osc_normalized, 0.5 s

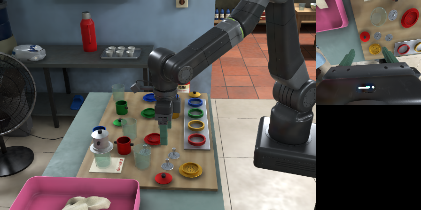R 429 354 182, -1 0 -100, 18 -98 0, 84. Base. Camera 151 1195 748, 30 -83 -47, -95 -33 -2

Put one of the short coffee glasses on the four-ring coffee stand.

[0.525, -0.161, -0.359, -0.007, 0.003, 0.106, -0.53, 0.000, 0.000, 0.000]
